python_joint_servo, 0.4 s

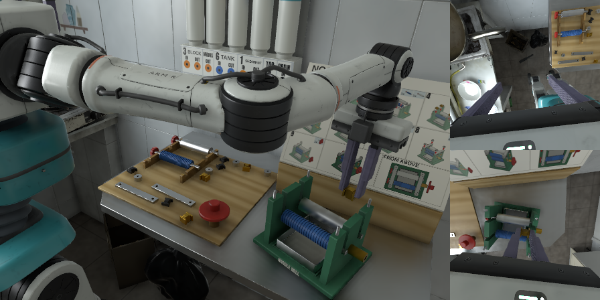R joints 59 84 -52 65 -95 96 -3, 368 -665 197, -1 2 -100, -29 -96 -2, 24. L joints 132 55 -95 116 -54 105 -115, 330 230 406, 0 0 -100, 0 -100 0, 128. Torso joints 401. Base. Camera -250 -695 578, 77 42 -47, 49 -87 2
right.servo_j([1.028, 1.471, -0.911, 1.138, -1.651, 1.670, -0.056])
right.gripper.move(0.024)
left.servo_j([2.312, 0.958, -1.663, 2.028, -0.950, 1.834, -2.005])
left.gripper.move(0.128)
torso.move(0.401)
base.move(0.000, 0.000, 0.000)

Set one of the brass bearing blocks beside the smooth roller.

right.servo_j([1.016, 1.432, -0.916, 0.999, -1.684, 1.627, -0.146])
right.gripper.move(0.000)
